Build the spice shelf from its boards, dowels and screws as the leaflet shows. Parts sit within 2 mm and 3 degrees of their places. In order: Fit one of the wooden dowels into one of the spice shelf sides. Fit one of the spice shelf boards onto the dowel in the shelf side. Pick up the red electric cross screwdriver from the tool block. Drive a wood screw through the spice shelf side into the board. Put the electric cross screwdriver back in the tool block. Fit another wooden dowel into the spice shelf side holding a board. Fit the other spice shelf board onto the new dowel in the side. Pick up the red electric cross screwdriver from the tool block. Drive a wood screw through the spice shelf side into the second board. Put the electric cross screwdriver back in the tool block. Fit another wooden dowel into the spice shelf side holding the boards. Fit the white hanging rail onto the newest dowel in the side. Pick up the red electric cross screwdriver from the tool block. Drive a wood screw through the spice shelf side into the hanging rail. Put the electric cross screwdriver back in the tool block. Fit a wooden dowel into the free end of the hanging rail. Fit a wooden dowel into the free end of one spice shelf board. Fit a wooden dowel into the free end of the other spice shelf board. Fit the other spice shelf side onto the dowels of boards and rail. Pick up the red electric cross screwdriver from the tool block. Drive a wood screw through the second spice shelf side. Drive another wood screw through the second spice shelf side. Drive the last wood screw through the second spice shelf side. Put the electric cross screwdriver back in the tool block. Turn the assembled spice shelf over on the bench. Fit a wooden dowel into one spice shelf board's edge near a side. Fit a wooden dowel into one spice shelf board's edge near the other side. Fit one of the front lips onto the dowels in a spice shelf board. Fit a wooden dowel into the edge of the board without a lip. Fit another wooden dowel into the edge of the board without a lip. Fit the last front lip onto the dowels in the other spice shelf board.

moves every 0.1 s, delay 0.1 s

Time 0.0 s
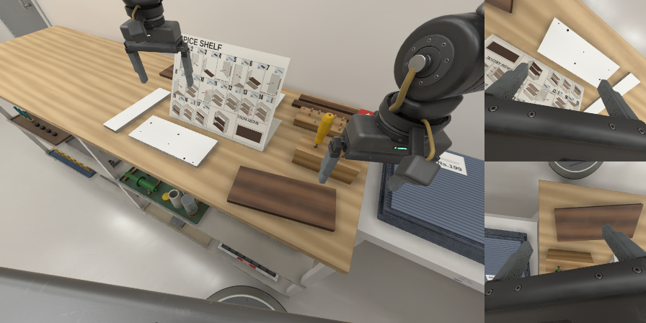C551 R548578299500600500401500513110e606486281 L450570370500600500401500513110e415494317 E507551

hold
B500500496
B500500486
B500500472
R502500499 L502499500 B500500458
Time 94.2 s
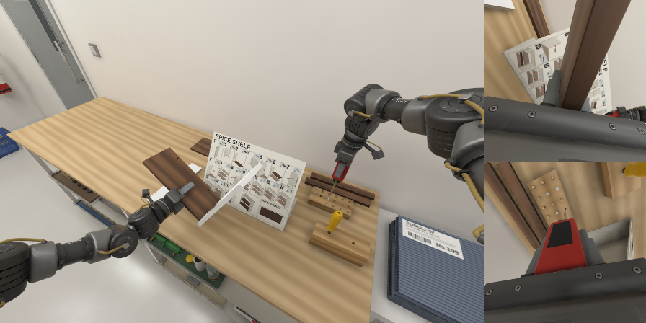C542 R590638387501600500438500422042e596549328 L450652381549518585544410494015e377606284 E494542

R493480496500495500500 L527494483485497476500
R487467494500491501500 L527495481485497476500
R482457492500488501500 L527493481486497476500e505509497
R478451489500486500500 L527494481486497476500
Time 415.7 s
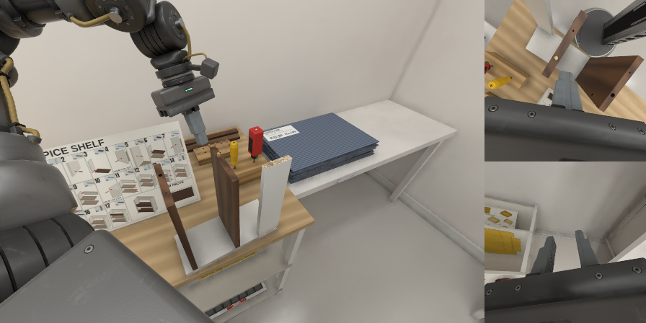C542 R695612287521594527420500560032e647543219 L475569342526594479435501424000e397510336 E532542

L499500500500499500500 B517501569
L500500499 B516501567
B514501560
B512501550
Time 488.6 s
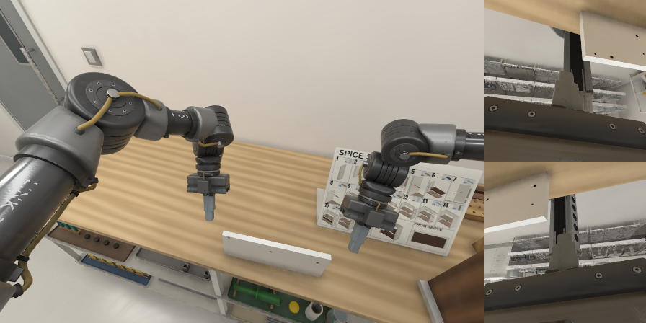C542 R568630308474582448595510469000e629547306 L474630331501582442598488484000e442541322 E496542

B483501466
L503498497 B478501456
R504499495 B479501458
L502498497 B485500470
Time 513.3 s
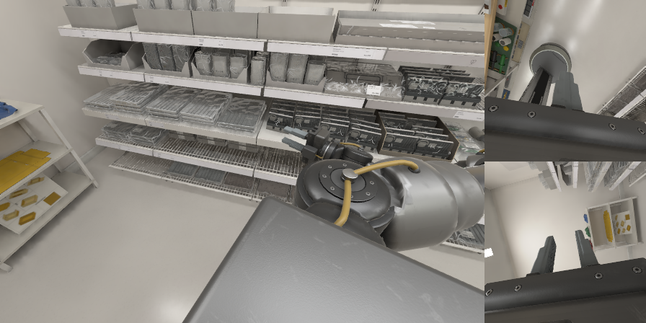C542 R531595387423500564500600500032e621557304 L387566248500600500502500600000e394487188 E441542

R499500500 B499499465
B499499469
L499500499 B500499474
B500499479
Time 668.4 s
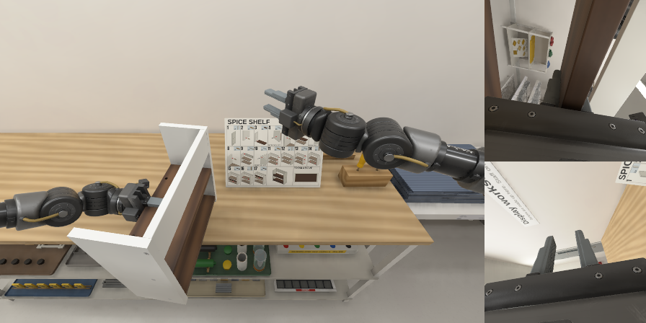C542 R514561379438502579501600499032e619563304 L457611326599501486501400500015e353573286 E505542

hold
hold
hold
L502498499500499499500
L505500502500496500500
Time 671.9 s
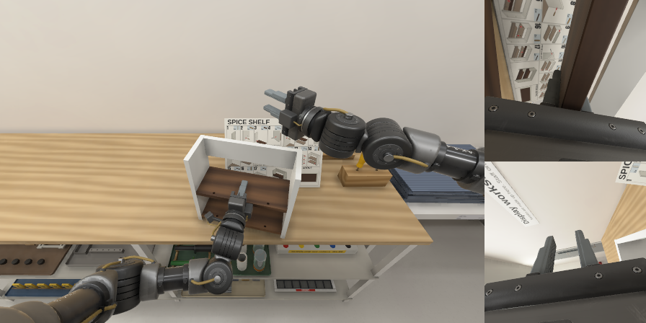C542 R514561379438502579501600499032e619563305 L500634368522500598500400500015e425635290 E505542

hold
hold
hold
hold
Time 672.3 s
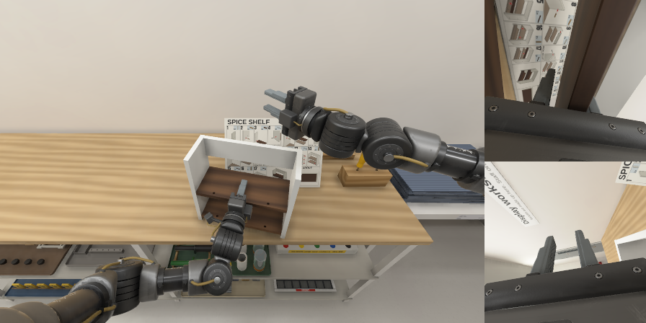C542 R514561379438502579501600499032e619563304 L499635368522500598502400500032e425635289 E505542

L500500495
L498500489e498507489
L495500478e496514474
L492499467e495519463
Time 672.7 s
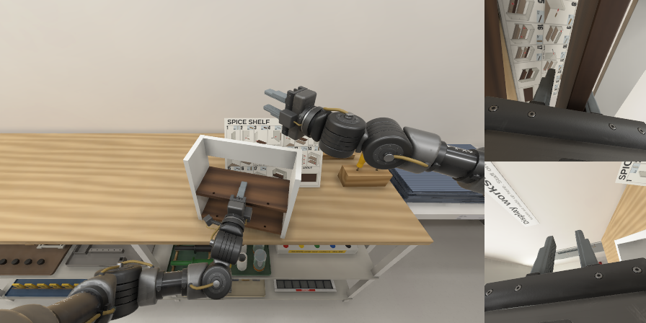C542 R514561379438502579501600499032e619563304 L499635364522500598502400500032e424638284 E505542

L490498459499501500500e492519456
L487495457499502500500e487516458
L484485465499506499500e473505474
L481474478497510498500e459493496
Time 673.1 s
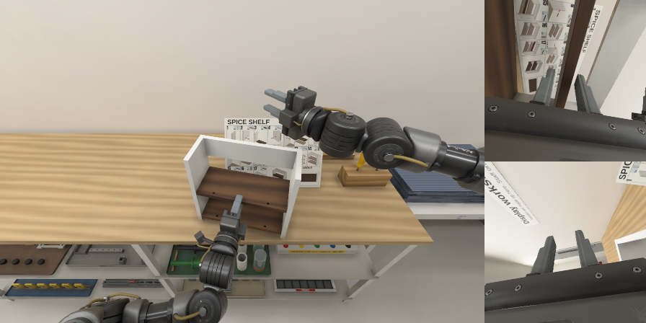C542 R514560379438502579501600499032e619563305 L495634349524502597502400501032e420643272 E505542

L482461493496515499500e448478521
L484452504496518500500
L488447512498519502500
L490446517499519505500
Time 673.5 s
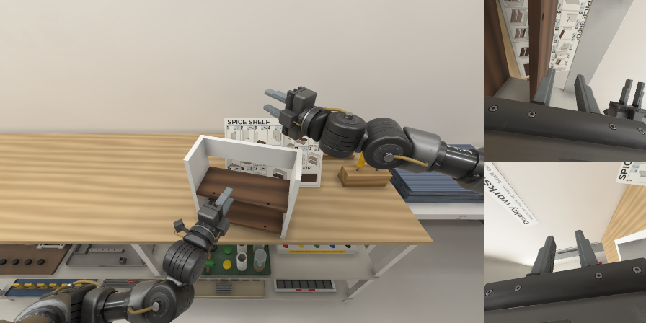C542 R514561379438502579501600499032e619563304 L488615348547506588502400506032e396631282 E505542

L491450519501517508500
L489453521502515511500e443398551
L488456522503513514500e452391541
L484457526503511517500e463392528
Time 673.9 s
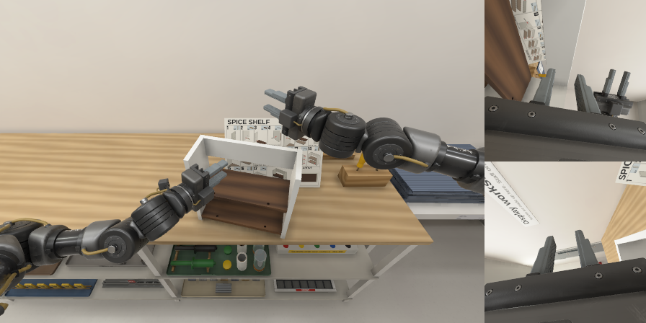C542 R514561379438502579501600499032e619563304 L484596355563512577517401501032e374594302 E505542

L480459529504510521500e472400515
L476461531505508525500e482412507
L471463534506506529500e492421503
L468467535506505533500
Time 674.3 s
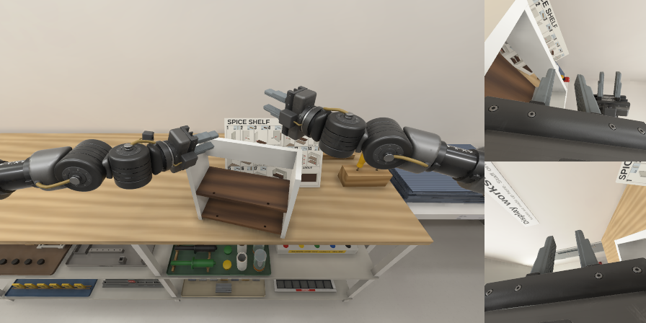C542 R514561379438502579501600499032e619563304 L475580367565527571548413490032e366560306 E505542

L465472536506504536500
L463477534505503537500
L461482533504502538500
L459486532502501538500
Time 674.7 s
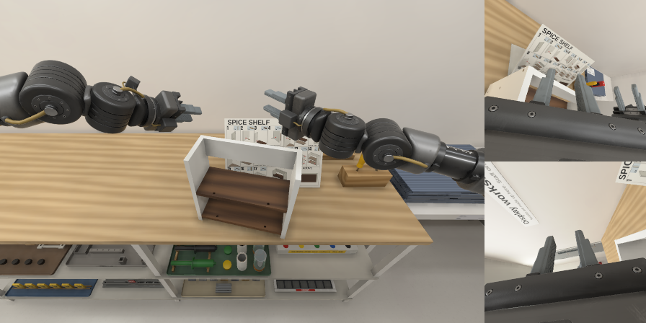C542 R514561379438502579501600499032e619564304 L462571380552548570579442481032e368543307 E505542

L460490529500500537500
L460493527499500536500e529460509
L468495521499501530500e527466507
L477497515499501522500e521476505
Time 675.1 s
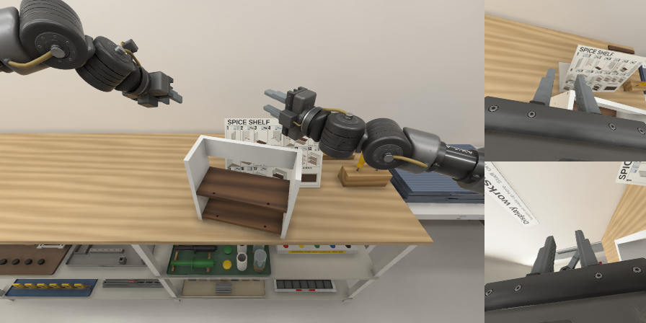C542 R514561379438502579501600499032e619563304 L446567391524567570597487480032e377527310 E505542

L487500508499500513500e513487504
hold
hold
L500500500
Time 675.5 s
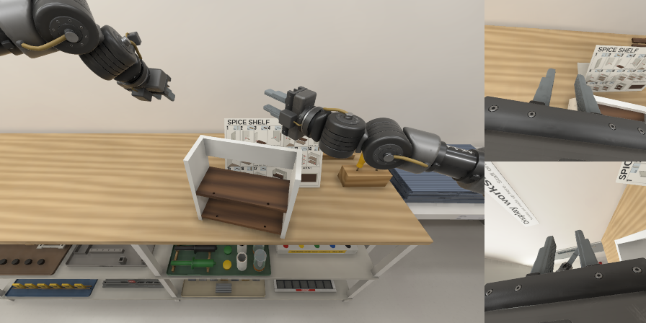C542 R514561379438502579501600499032e619563304 L441567394513571569598502479032e382520311 E505542

hold
B500500499
B500500495
B500500489
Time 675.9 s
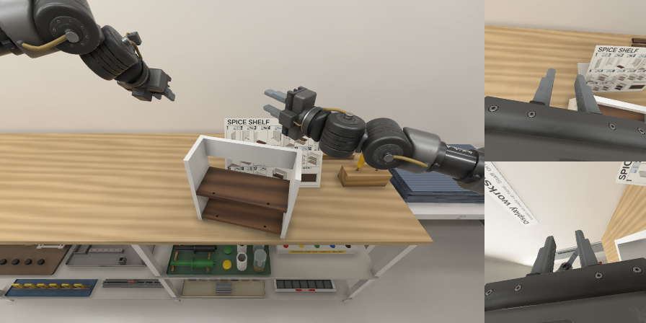C542 R514561379438502579501600499032e619563305 L441567394513571569598502480032e382520311 E505542

B500500481
B500500474
R502500500 L503500500 B500500467
B500500461
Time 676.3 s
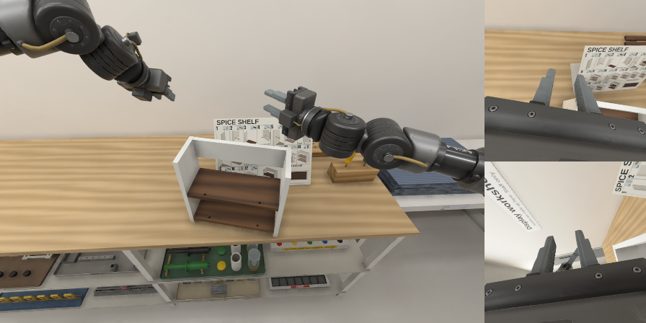C542 R514561379438502579501600499032e619563304 L441567394513571569598502479032e383520312 E505542

R502500499 L502499500 B500500454
L501499500 B500500449
B500500443
R501499500 B500500438
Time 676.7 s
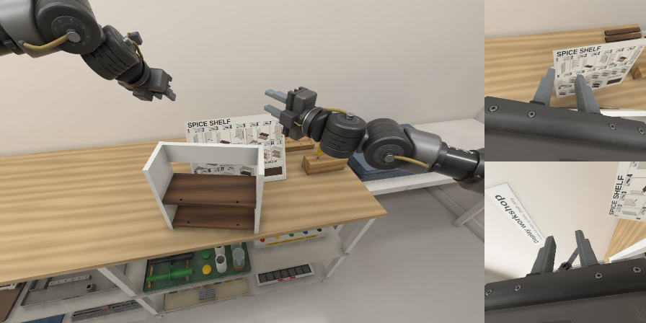C542 R514561379438502579501600499032e619564304 L442567394513571569598502479032e383520312 E505542

L502500500 B500500433
B500500429
R501500499 B500500425
B500500422
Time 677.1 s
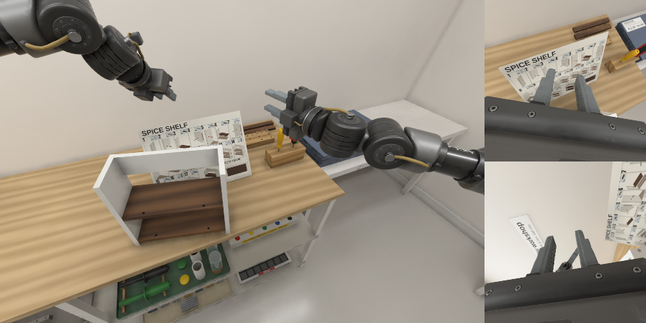C542 R514561379438502579501600499032e617563307 L442567394513571569598502479032e380520309 E505542

B499500419
L501499499 B499500418
B500500416
R501499499 B500500415
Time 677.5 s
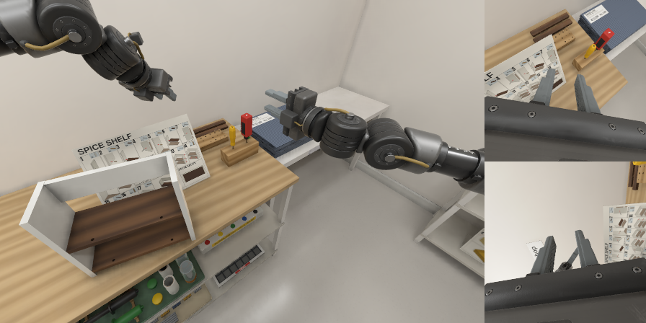C542 R514561379438502579501600499032e616563308 L442567394513571569598502480032e380520308 E505542

B500500416
B500500416
B500500418
B500500420
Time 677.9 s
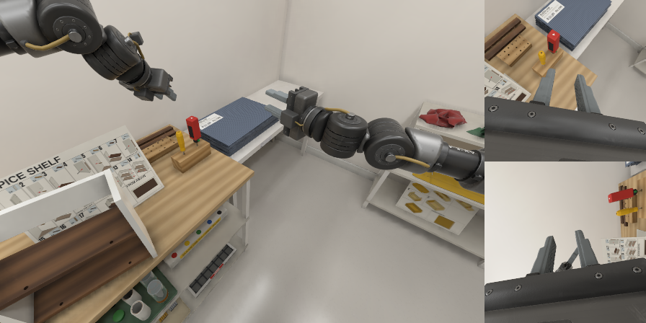C542 R514561379438502579501600499032e616563307 L442567394513571569598502480032e380520308 E505542

B500500422
B500500426
B500500429
B500500432
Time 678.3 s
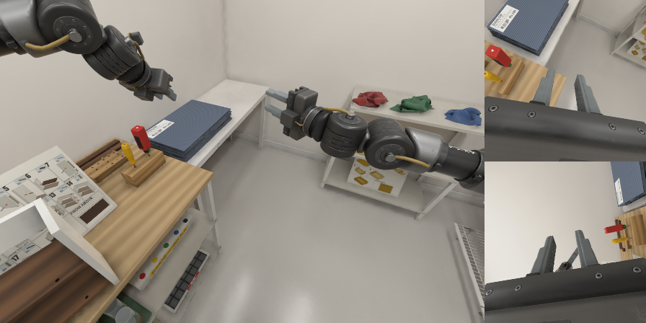C542 R514561379438502579501600499032e619563304 L442567394513571569598502480032e383520312 E505542

R499500499 L499499499 B500500438
B500500443
B499500447
L499500499 B499500454
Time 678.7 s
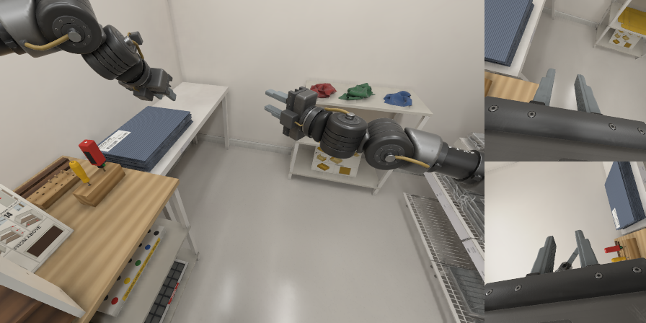C542 R514561379438502579501600499032e617563306 L442567394513571569598502480032e381520310 E505542

B500500460
R498499500 L498500499 B500500467
B500500474
B500500480
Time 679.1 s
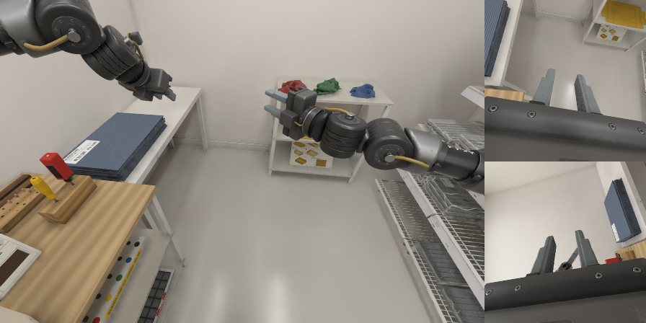C542 R514561379438502579501600499032e618563305 L441567394513571569598502480032e381520311 E505542

B500500487
R498500499 L498500499
B504500500
B511500501
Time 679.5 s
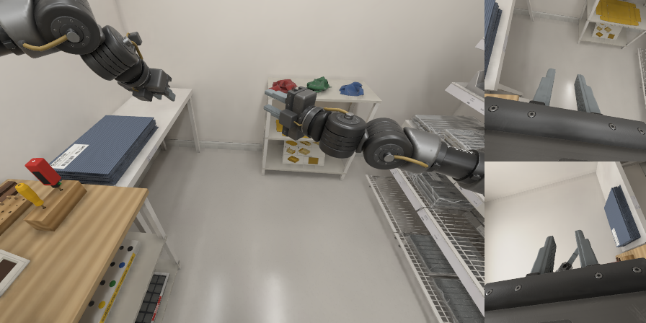C542 R514561379438502579501600499032e619563304 L441567394513571569598502480032e382520312 E505542

B519500501
R501502505 B527500501
L502502505 B535500501
B541500501
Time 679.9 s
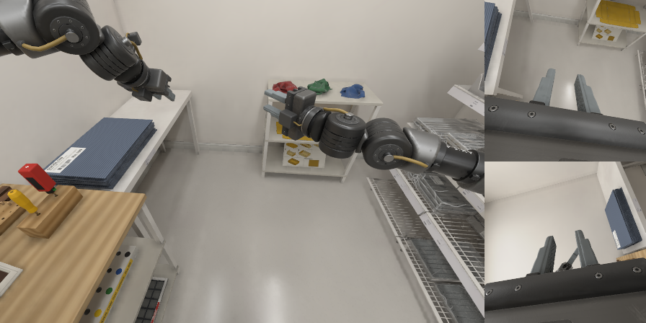C542 R514561379438502579501600499032e619564303 L441566394513571569598502480032e382520310 E505542

B548500501
B553500500
B559500500
B562500500
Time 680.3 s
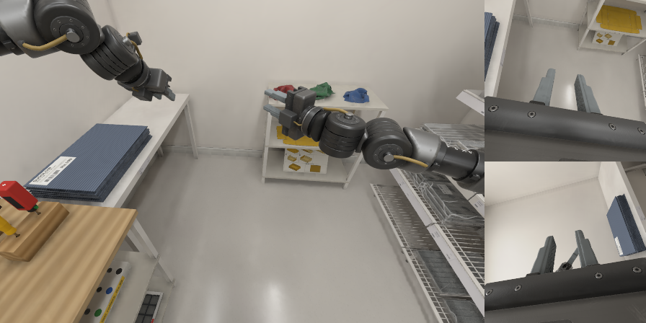C542 R514560379438502579501600499032e619564302 L441566394513571569598502480032e382520309 E505542

B565500500
B566500500
B568500501
B566500501
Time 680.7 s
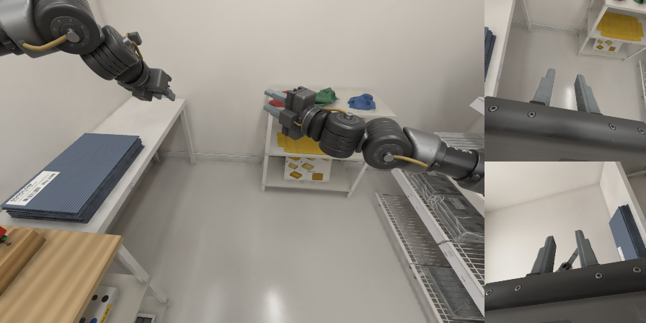C542 R514561379438502579501600499032e619563304 L441567394513571569598502480032e382520312 E505542

B565500500
B564500500
B560500500
B556500500
